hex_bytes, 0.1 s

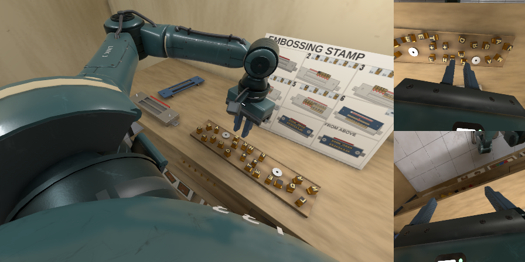R 438 180 -236, 0 100 0, -65 0 76, 110. L 130 346 329, 0 100 0, -61 0 80, 20. Base. Head 49 47. Camera 438, 0 73 68, 100 0 0

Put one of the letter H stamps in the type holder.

80080080080080080000082E8BC7FA7F47E7800D05800800800800800
